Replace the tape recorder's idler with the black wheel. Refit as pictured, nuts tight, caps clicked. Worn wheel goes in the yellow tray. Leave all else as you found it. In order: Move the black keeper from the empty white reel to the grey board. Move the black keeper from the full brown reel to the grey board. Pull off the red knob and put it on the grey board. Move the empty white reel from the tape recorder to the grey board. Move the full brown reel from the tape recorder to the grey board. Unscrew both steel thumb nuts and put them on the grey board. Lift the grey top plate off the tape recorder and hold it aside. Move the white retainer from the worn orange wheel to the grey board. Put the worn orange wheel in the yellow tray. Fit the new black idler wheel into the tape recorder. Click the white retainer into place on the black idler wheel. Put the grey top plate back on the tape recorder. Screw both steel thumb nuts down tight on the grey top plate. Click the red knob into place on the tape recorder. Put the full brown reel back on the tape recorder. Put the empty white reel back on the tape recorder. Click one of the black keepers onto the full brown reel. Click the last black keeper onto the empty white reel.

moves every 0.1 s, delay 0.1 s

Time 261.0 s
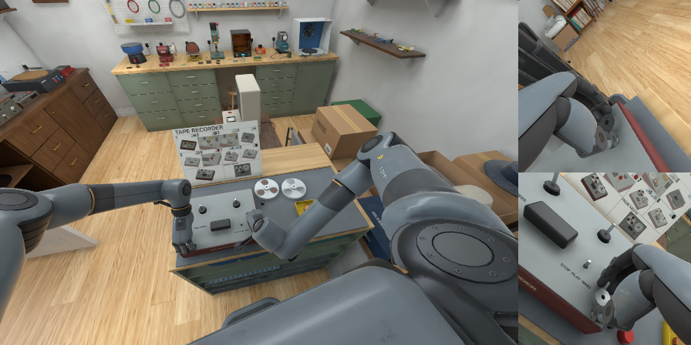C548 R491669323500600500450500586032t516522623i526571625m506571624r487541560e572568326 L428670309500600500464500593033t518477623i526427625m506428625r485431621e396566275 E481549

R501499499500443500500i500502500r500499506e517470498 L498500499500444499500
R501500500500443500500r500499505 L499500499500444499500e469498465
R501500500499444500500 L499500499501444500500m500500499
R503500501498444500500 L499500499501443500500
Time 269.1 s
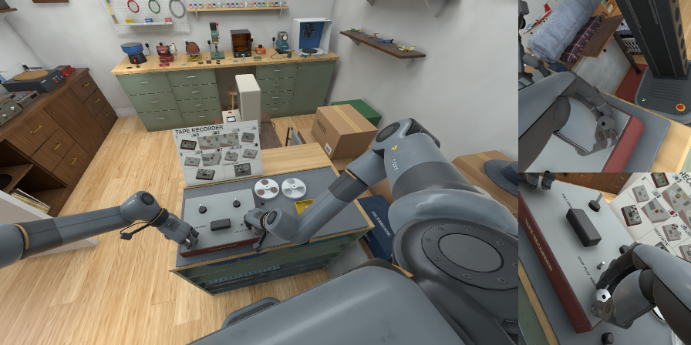C548 R491669322499600499436501577015t521532623i525562624m506564625r486543556e575564326 L427670309500600501405500531025t518473624i525433625m506430625r486436621e382566258 E481549

Rt501517494m500487495
R502500500 Li500498500m500499500
Rt498515495 Li500501500m500499499
hold
R502500500500508500500 Lm500501500
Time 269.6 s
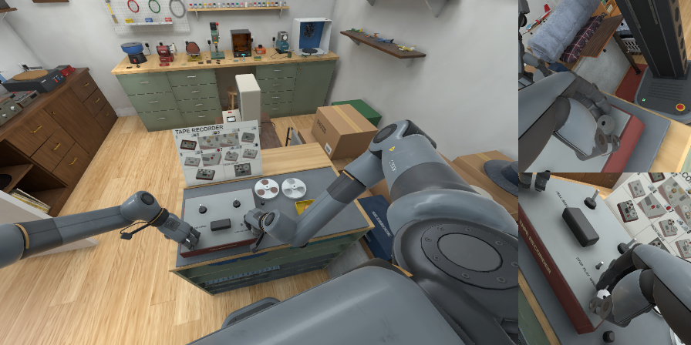C548 R491669322500600499437501577013t523533622i525561624m506563625r486543556e574565326 L427670309500600501405500531036t517479624i526427625m506427624r485428621e382566258 E481549

R502500500500520500500t497515495i499491497e492510501 Lm500501500
R502500500500529500500
R502500501501532500500
R503501500501527499500i499493498e489519499
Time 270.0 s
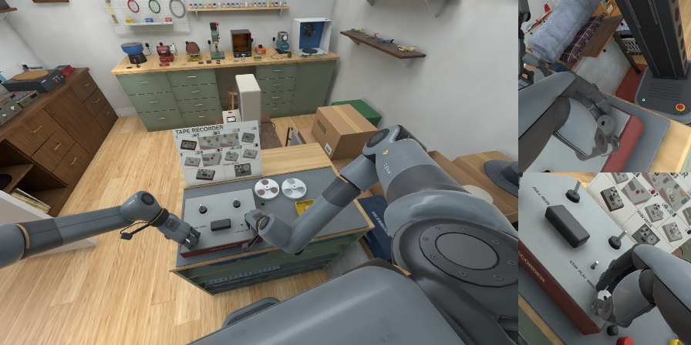C548 R491669322499600499464500593015t518531623i525560624m506564625r486543556e571572326 L427670309501600501405500531035t517479624i526427625m506428624r485428621e383566258 E481549

R504501500500519499500
R504501500500514499500
R501500500500497500500
Rt505518494i500495498m500484493
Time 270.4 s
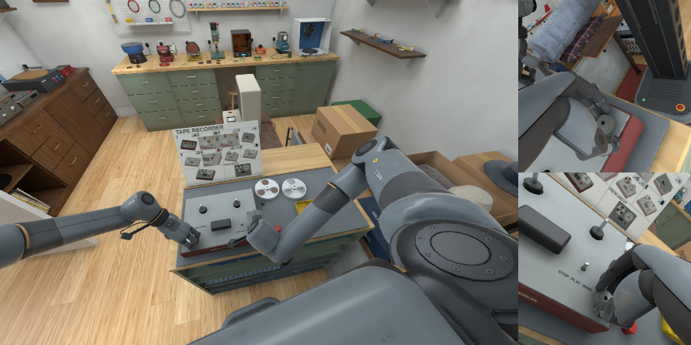C548 R491669323499600500487500599015t515531623i525559624m506565625r486543556e569575326 L427670309501600501405500531035t517479624i526427625m506428624r485428621e383566258 E481549

hold
hold
hold
R502500499500514499500e492508500
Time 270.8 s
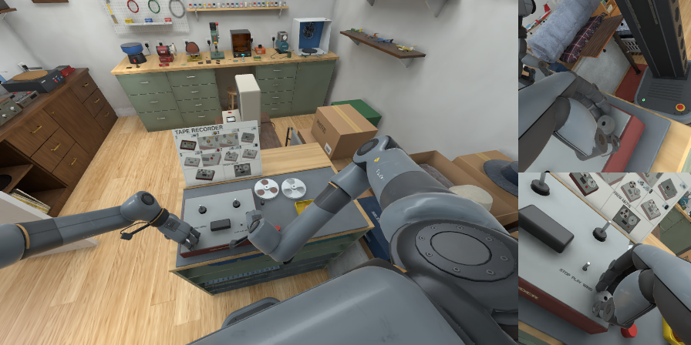C548 R490669323499600499480500598015t516531623i525560624m506565625r486543556e569574326 L427670309500600501405500531035t517479624i526427625m506428624r485428621e382566258 E481549

R503500500500527499500
R503500500500532499500
R504500499500531499500e486521495
R504500499501524499500e489515496
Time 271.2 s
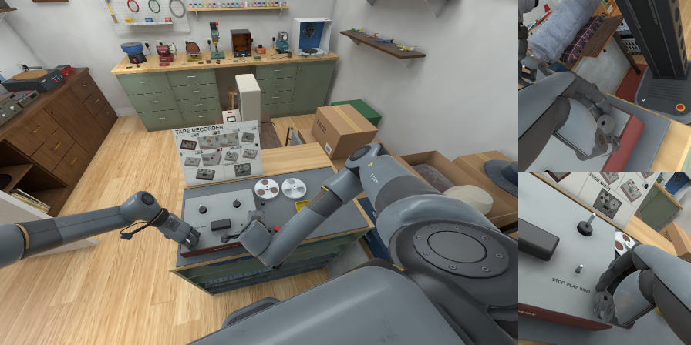C548 R491669323499600500517501599016t515530623i525559624m506565625r486543556e563582324 L427670309501600501405500531035t517479624i526427625m506428624r485428621e383566258 E481549

R505500498500516499500e494510496
R506500498500512499500m500482493e497507497
R506500497500512499500e497508497
R507500497500512499500i500498500m500482492e498508497
